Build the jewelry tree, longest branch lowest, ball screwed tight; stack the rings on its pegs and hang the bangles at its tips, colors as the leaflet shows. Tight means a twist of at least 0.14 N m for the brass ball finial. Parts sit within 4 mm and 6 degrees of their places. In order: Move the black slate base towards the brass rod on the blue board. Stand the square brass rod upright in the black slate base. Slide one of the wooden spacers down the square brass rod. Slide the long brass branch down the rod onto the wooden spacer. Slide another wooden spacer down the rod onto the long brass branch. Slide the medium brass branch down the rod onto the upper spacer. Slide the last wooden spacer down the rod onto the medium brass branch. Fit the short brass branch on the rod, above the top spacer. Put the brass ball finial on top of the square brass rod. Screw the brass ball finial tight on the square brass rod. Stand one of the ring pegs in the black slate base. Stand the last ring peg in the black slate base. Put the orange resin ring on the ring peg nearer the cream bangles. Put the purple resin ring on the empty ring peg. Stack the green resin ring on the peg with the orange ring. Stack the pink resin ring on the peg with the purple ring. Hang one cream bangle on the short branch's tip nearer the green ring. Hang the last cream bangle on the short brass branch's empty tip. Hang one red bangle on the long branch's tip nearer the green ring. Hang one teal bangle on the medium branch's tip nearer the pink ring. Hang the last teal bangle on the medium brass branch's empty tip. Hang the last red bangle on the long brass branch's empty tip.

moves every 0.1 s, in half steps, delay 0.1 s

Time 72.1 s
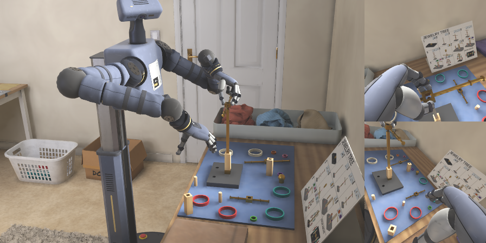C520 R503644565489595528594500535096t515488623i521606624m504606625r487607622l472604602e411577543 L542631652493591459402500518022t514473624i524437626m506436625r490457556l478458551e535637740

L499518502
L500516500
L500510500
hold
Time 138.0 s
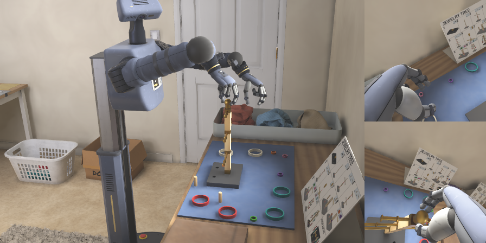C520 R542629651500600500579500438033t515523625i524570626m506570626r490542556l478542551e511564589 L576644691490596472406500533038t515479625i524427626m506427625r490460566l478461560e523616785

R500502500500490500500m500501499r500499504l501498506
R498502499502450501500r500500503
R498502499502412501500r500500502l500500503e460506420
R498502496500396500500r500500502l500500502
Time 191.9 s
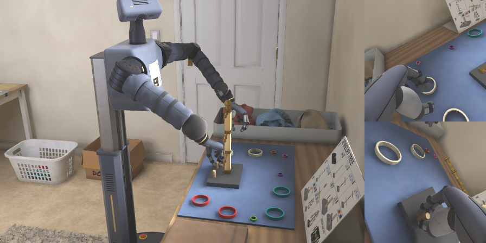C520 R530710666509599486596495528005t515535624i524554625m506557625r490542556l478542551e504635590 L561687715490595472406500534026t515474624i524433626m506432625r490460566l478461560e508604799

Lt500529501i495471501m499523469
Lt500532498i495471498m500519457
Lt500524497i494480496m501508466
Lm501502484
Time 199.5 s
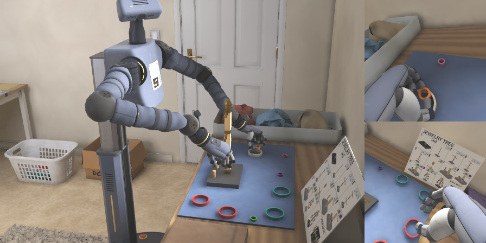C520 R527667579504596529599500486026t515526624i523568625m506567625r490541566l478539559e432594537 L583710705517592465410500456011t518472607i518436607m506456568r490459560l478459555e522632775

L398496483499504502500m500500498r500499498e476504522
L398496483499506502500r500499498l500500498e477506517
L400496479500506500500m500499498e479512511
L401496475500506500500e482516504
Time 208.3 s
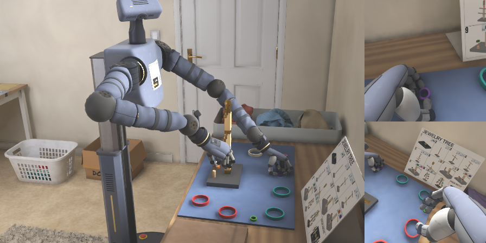C520 R527667579504596529599500486026t515526624i523568625m506567625r490541566l478539559e432594537 L601721649500588453400500500013t518473606i518435608m506456574r490460566l479461559e535638727

Lt499501500i500501500
Lt499498499i500502499m500500498r500500498l500500498
Li500502498m500500497r500500497l501500497
Lt500495499i501504499m500500497
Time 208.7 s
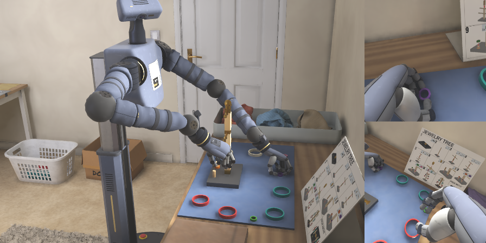C520 R527667579504596529599500486026t515526624i523568625m506567625r490541566l478539559e432594537 L601721649500588453400500500012t518473606i518436608m506456573r490460565l478461558e535638727

Lm500500497r500500497l501499497
Lt500497499m500500497r500500497
Li500504498m500500497l500500498
L500500500m500500497r500500497l500500498
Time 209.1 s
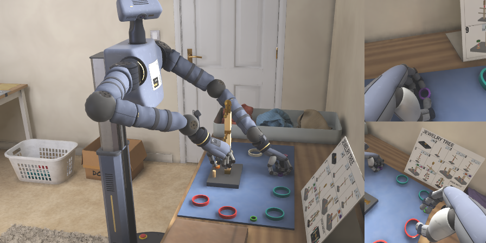C520 R527667579504596529599500486026t515526624i523568625m506567625r490541566l478539559e432594537 L601721649500588453400500500011t518472606i518436608m506456569r490460561l479460555e535638727

L499478502500498500500e514478521
L496450509m500500497r500499498l500499499
L480436533500496500500t500499499i501504499
L464432558500492500500m500500499r499498500
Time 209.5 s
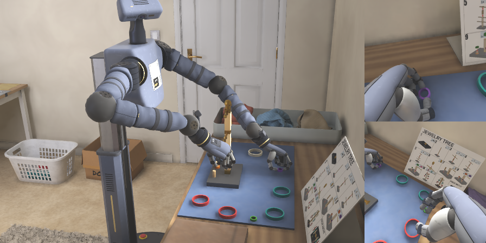C520 R527667579504596529599500486026t515526624i523568625m506567625r490541566l478539559e432594537 L600713651501588453400500499011t518471606i518436608m506456566r490460559l479460553e538635732

L456434572500490500500t500498499i501505498r499498500e497462610
L452440577499488502500r500499499e490462603
L448448579499488502500m500499499r500499499l500500499e481466598
L446452577500488500500e473468595
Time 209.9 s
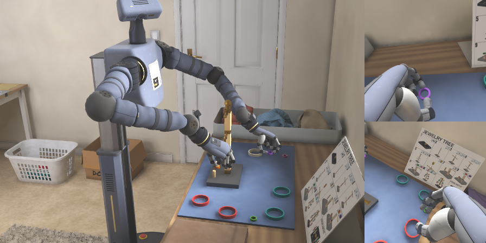C520 R527667579504596529599500486026t515526624i523568625m506567625r490541566l478539559e432594537 L590699667505588453401500490011t518471606i518436608m506456565r490458558l478459553e537628754

L439456577499488502500e468472586
L432462576499486502500e461474581
L424472573500484500500e458480571
L416482567502482501500e457486563
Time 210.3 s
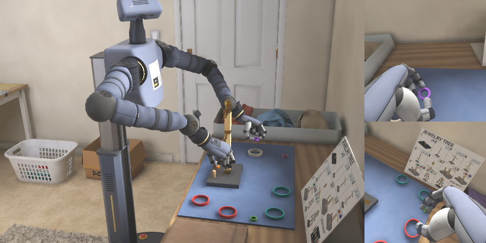C520 R527667579504596529599500486026t515526624i523568625m506567625r490541566l478539559e432594537 L577689684510588454402501479011t518471607i518436608m506455564r490458558l478459552e529623773

L408494558500480503500e457496550
L404500548499478502500e461504538
L396504531500478500500e470518520
L392506516502480501500e479530501
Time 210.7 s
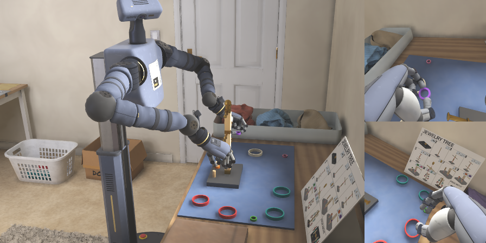C520 R527667579504596529599500486026t515526624i523568625m506567625r490541566l478539559e432594537 L556687696517588456407500464011t518471607i518436608m506455564r490458558l478459552e520622784

L391506498502480501500e490548480
L392508481500478500500e497570455
L404512455500478500500e502592421
L420520430500480500500e491610396
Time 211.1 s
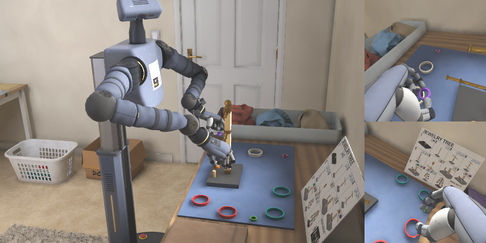C520 R527667579504596529599500486026t515526624i523568625m506567625r490541566l478539559e432594537 L533687695524588459414500449011t518471607i518436608m506455564r490458558l478459552e517633780

L445528411500480500500e467618382
L469532399502482501500e445610381
L487532395502484501500t499499499i500504498m500500501e434592385
L499534396500486500500m500501502r500501501l501500501e431572390
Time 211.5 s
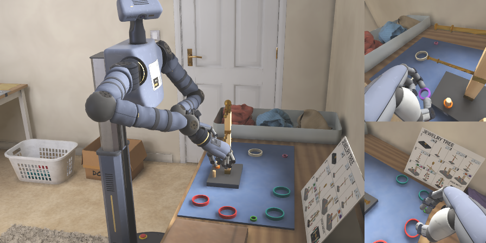C520 R527667579504596529599500486026t515526624i523568625m506567625r490541566l478539559e432594537 L524692675529588464422500438011t518471607i518436608m506455564r490458558l478459552e510657756

L506534396498488499500e429556391
L510534397498488499500e442536391
L510534407500488500500t500498499i501505498
L508534423500492500500m500500499
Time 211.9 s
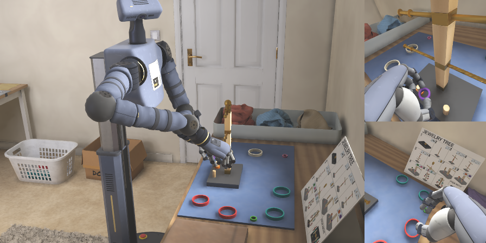C520 R527667579504596529599500486026t515526624i523568625m506567625r490541566l478539559e432594537 L525699652533588467429500430011t518472606i518436608m506456566r490458559l479459553e495670732

L506536449498496499500r500499499l500500499
L504534475m500499499
L500522493l500499499
L498508499499500502500i501504498
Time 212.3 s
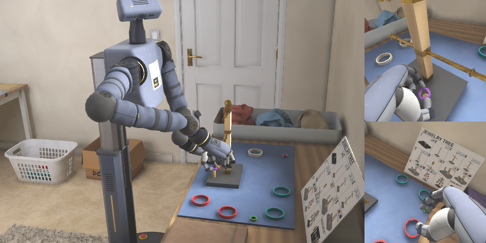C520 R527667579504596529599500486026t515526624i523568625m506567625r490541566l478539559e432594537 L526706643534588468431501427011t518472607i518436608m506456565r490458558l479459552e492670720

L500502500t499499499i500503499m500500501r500500501l500500501
L501502498500500500500m500501502r500501501
Lr500501502l501501502
hold
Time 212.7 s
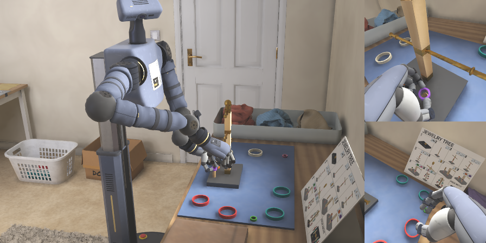C520 R527667579504596529599500486026t515526624i523568625m506567625r490541566l478539559e432594537 L526707643534588468431500427011t518472606i518436608m506456566r490458559l478459553e492670719

L500508503500500497500
L502516504
L500522503501500498500
L502524501
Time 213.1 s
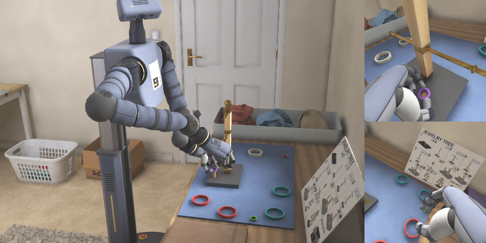C520 R527667579504596529599500486026t515526624i523568625m506567625r490541566l478539559e432594537 L527709643535588468431501427011t517472606i518436608m506456567r490459560l479460554e491671720

L500526500e503500500
L500528500
L500524500
L500518500
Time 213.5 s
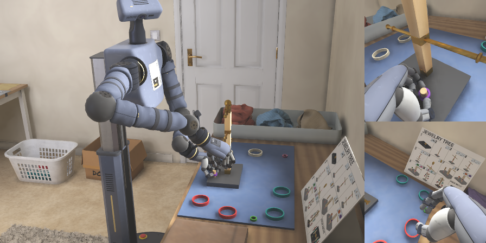C520 R527667579504596529599500486026t515526624i523568625m506567625r490541566l478539559e432594537 L527714643535588468431501427011t517472606i518436608m506456567r490459560l479460554e491671720

L500510500
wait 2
Rt500499501i500502501
Rt499491502i499511502m500492496
Rt500478502i497524502m499479478
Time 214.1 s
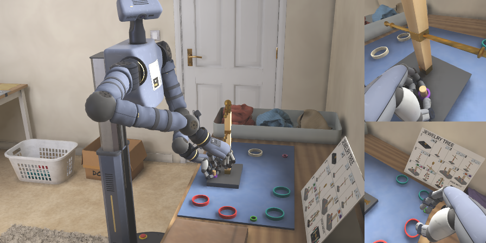C520 R527667579504596529599500486028t515525625i523569626m506567625r490541566l478539559e432594537 L527715643535588468431501427011t517472606i518436608m506456567r490459560l479460554e490671719

Rt500468499i494531499m500478462
Rt501471497i493526496m499487459
Ri498515496m501496476
Rt500492498i497505498m501500488
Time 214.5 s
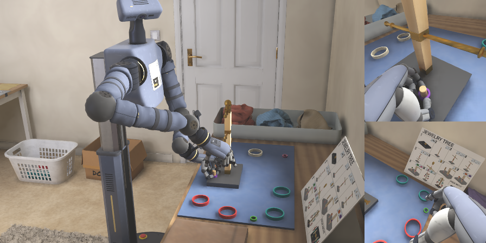C520 R527667579504596529599500486065t515493624i517602625m505544582r490541566l478539559e432594537 L527715643535588468431501427011t518472606i518436608m506456567r490459560l479460554e490671719

Rm501500495
Ri498502499
hold
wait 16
R515522494503498500500t500512502i499493501 Lt500499500i500502499
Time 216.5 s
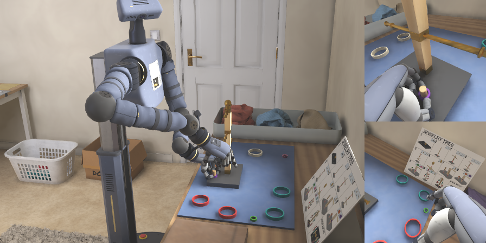C520 R527667579504596529599500486071t515488623i515603625m506544575r490541566l478539559e432594537 L527715643535588468431501427011t518472606i518436608m506456567r490459560l479460554e490671719

R532546487507496500500t500516500i499488501e544498495 Lt500499500i500501500
R547566481510494500500t500515498i500489500e567500498 Lt500502500i500499500
R557576475510492500500t500510493e576510502 Lt500503501i500497500
R554576475508492499500t500511486i500493489e572526507 Lt499505500i499496500
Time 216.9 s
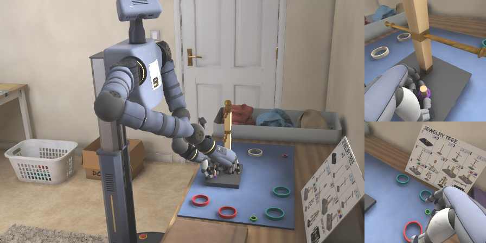C520 R533675577503594534599500489049t515503624i515591626m506544575r490541566l478539559e441595537 L527715643535588468431501427011t518472606i517435608m506456567r490459560l479460554e490671719

R551570476508494499500t501510485i501489482e556540509 Lt499508500i499492500m500500502r500500501l500500501
R549570475508494499500t501511489i501490484e542564514 L497490500t498508500m500500504r500500502l500500502
R551572473508494499500t500505495i501490491 L495468504t498507500i499495499m500500505r500500503
R551574476510494497500t500503498i500496498 L498452516500504500500t500501500m500500504l500500502
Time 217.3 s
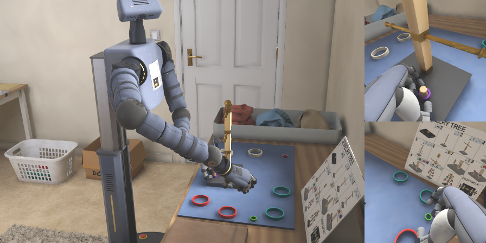C520 R544689573501592539600501494032t516515609i516580612m506544575r490541566l478539559e455605539 L527715643535588468431501427020t517478606i517429608m506456568r490459561l479460555e490671720

R547570481508494496500t501504500i501495500 L503444545503512500500t500498500i500500499m500500503r500500502e529496555
R536562485507494498500t500503499i500499499m500500499 L510444573503520500500i500501500m500500502r500500502l500500502e540490586
R522546491t500499500i500498500 L512454590504526501500t500498500e539480610
R511532496t500498500 L512464597506530502500e535468622
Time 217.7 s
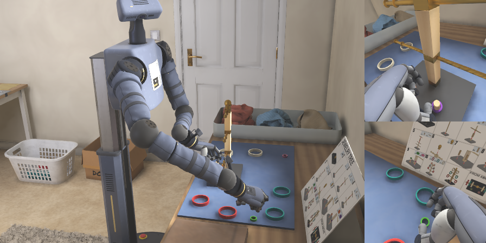C520 R555706567500588547600500500022t516521607i517573608m506544574r490541566l478539559e464623547 L527702652532589466425502434024t516480606i517427607m506456573r490459564l478460557e495670731

R504516498t500501500i500497500m500500499r500500499l501500499 L513468598506530502500r500501501l500501501e532456627
R501506498500500500500t500501500i500500501m500500501r500499500l501500500 L519468594504532501500e531444629
Rt500502499i500498499m500499500 L527466591506534502500r500501501e530428626
R500502500t501501500i500501500m500500501r500500501 L536462582506534502500l501500501e529412617
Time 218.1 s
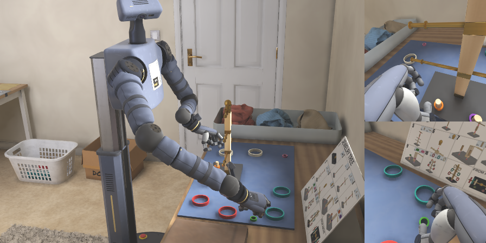C520 R556710567500588547600500500021t516521606i517571608m506544573r490541565l479539559e466627549 L530694673523590464412503453022t516479606i517427607m506456574r490459565l478461559e502660759

L545462567506534502500e525404602
L553462553506534502500e523402585
L561462539506536502500
L568460529506536502500
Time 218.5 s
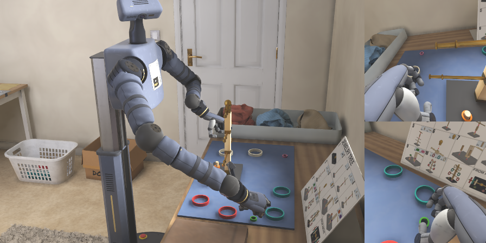C520 R556710567500588547600500500020t517522606i517572607m506544574r490540566l479539559e466626549 L539686689512592464403504478022t516479606i517427607m506456574r490460566l479461560e508640782

L574460518506534502500
L578462509506534502500
L584462501506534502500
L585462494504534501500
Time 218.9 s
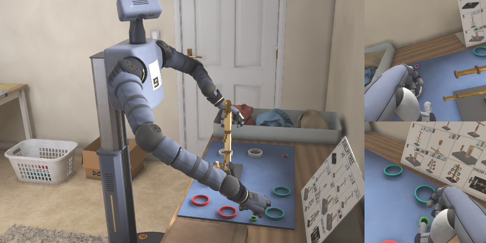C520 R556710567500588547600500500020t517522606i517572608m506544574r490540566l479539559e466627549 L554677693501594467400502505022t516479606i517427607m506456574r490460566l479461560e512624790

L580466490504530501500
L568472489503526502500e536470482
L551478489503520502500
L535486494503512500500
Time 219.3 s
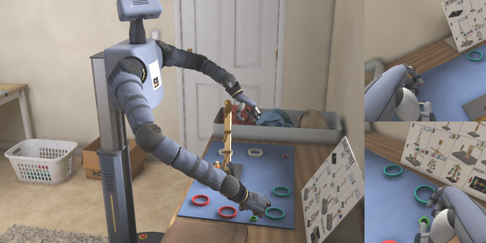C520 R556710567500588547600500500020t517522606i517572608m506544574r490540566l479539559e466627549 L571669692492595471404500528022t516479606i517427607m506456574r490460566l479461560e519617787

L514496498501506498500
hold
hold
L500502500
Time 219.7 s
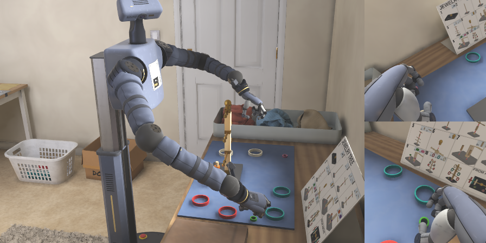C520 R556710567500588547600500500020t517522606i517572608m506544574r490540566l479539559e466627549 L576667691490596472406500534022t516479606i517427607m506456574r490460566l479461560e522616785

hold
hold
R501502498
hold
R501502498
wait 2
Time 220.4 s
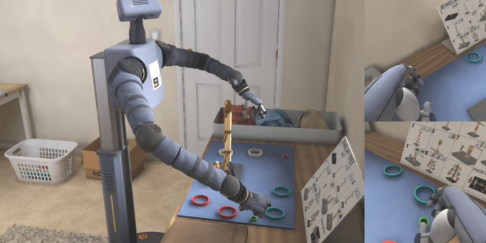C520 R557710567500588547600500500020t517522606i517572608m506544574r490540566l479539559e466627549 L576667691491596472406500534022t516479606i517427607m506456574r490460566l479461560e522616785

R500528500
R500550500
R500554500
R501546498
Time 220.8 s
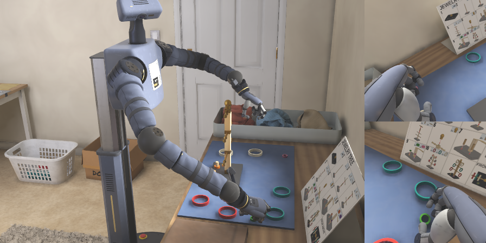C520 R556716567500588547600500500020t517522606i517572608m506544574r490540566l479539559e468631552 L576667691491596472406500534022t516479606i517427607m506456574r490460566l479461560e522616785

R500530500
hold
Rt499500500
Rt499504500i500496500
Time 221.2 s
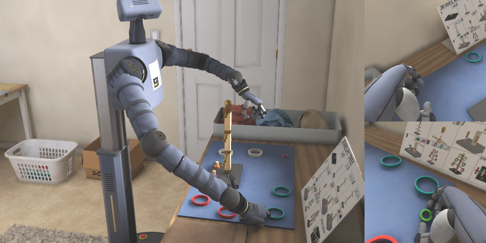C520 R557721567500588547600500500020t517522606i517572607m506544574r490540566l479539559e470635555 L576667691491596472406500534022t516479606i517427607m506456574r490460566l479461560e522616785

Rt500505500
Ri500495500
Ri501496500
Ri501496500
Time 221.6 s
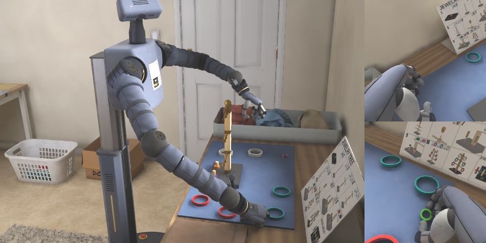C520 R557721567500588547600500500014t518526606i517567607m506544574r490540566l479539559e469635555 L576667691491596472406500534022t516479606i517427607m506456574r490460566l479461560e522616785

Rt500502500i501496500
Rt499499500i499500500
Rt499501499i500498499m500500498r500500498l500500499
Rt499502499m500500497r500500497l500500497
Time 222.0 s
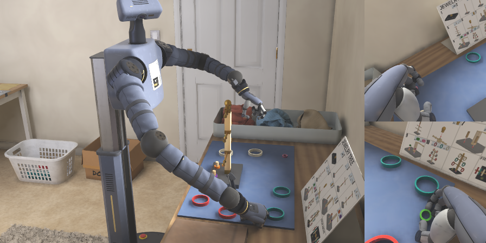C520 R557721567500588547600500500013t518526606i518565607m506544574r490540566l479539559e470635555 L576667691491596472406500534022t516479606i517427607m506456574r490460566l479461560e522616785

Rt500504499i501496499m500500497 L500502500
Rt500503500i500497500m500500497r500500497l501500497
Ri500496499m500500497r500500497l501501498
Rt500503500m500500497l500501498
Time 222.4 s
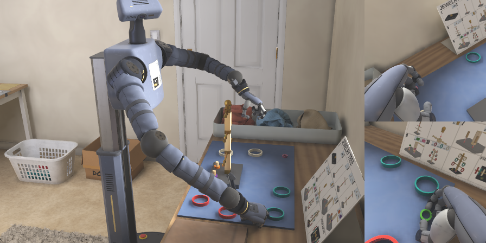C520 R557721567500588547600500500011t517528606i518564607m506544570r490540563l479539556e470635555 L576667691491596472406500534022t516479606i517427607m506456574r490460566l479461560e522616785

R500500500t500503499i501495499m500500497r500500497l500500498
R496480502500502500500m500500497l500500498
R490458507500506500500t500502499i500496499m500500497r500501498l500501498
R464458528500514500500t500501499i500497498m500500499l500501499
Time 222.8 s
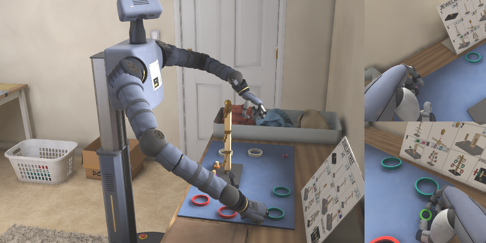C520 R556717567500588547600500499011t517528606i518564608m506544567r491540559l479540553e468633554 L576667691490596472406500534022t516479606i517427607m506456574r490460566l479461560e522616785

R440470550500520500500r499501500l500501501
R439484551501520498500m500500502
R455492543501518498500r500500501
R463500539503516500500r500500501
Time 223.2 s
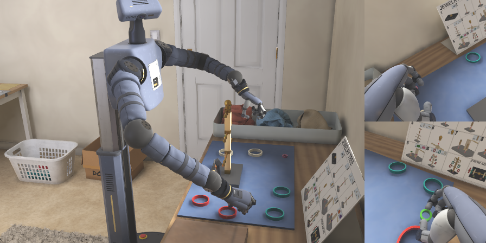C520 R545711577507589546599500485011t518528606i518565608m506544567r490541559l479541554e458621544 L576666691491596472406500534022t516479606i517427607m506456574r490460566l479461560e522616785

R462500534502514501500t500502499i501496498e532438491
R445502543502518501500t500501500i500497499e519454494
R427500557500526500500e506468495
R418500568499532502500i500496499e486496495
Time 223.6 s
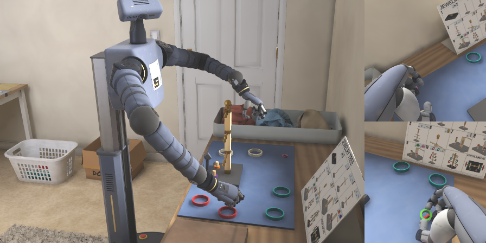C520 R535710586515588546596499471011t518528606i518565608m506544568r490541560l479541554e464609542 L576667691490596472406500534022t516479606i517427607m506456574r490460566l479461560e522616785

R419500574499532502500t500502499i501495498m500500499r500500499e470526497
R427498580500532500500r500501499l500500499e474546505
R439496584500534500500m500500498r500501498e498556516
R449496587500536500500l500500499e514570528
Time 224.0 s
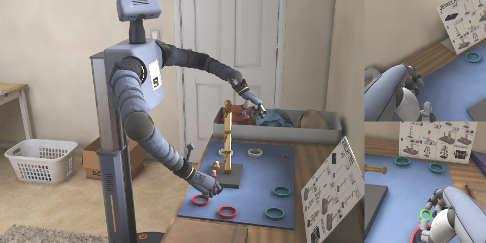C520 R518709603525588540585500448011t518528606i518564608m506544567r490542559l478541554e460614542 L576666691491596472406500534022t516479606i517427607m506456574r490460566l479461560e522616785

R460494590500538500500m500501498e524584541
R470494593500538500500r500500499l500500499
R482494594500536500500e532602574
R493492595500536500500e511612588
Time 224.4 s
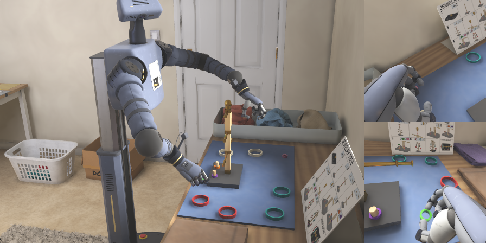C520 R510707623535588532567500426011t518528606i518564608m506545565r490542558l478541553e465632552 L576667691491596472406500534022t516479606i517427607m506456574r490460566l479461560e522616785

R502492594500538500500e493616605
R512492594498538499500e483610622
R519492594498536499500e477598636
R524492594500536500500e474584646
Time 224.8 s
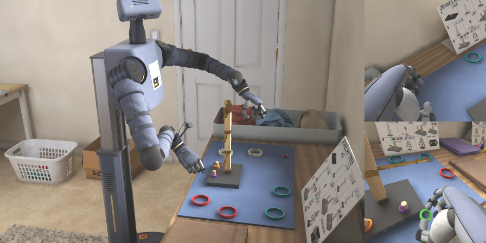C520 R511705643542588521544500410011t518528606i518564608m506545565r490542558l478541552e465657575 L576667691491596472406500534022t516479606i517427607m506456574r490460566l479461560e522616785

R530492593501538498500e466568657
R538492586500538497500i500496498m500499501e458550669
R546494578498536499500l501500501e467526666
R557498551500530500500i501495498
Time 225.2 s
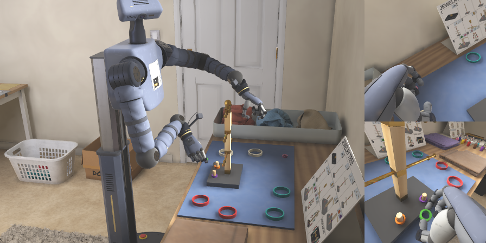C520 R519703662546588508517500401011t518528606i518564608m506544565r490542558l478541552e457672609 L576667691490596472406500534022t516479606i517427607m506456574r490460566l479461560e522616785

R568504516501520498500l501500500e549488555
R559516495500510497500m500501499e556486509
R536526492501504498500e540488493
R514522495501502498500i500496499e523494490
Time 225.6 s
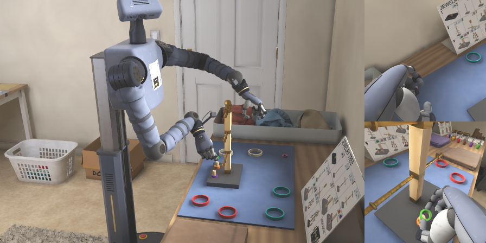C520 R531705666547588501503500400011t518528606i518564608m506544565r490542558l479541552e463671625 L576667691490596472406500534022t516479606i517427607m506456574r490460566l479461560e522616785

R501510498
Rt500501499i500497499m500499501r500500501l500500501
Rm500499502r500500502
Rm500499503l500500502
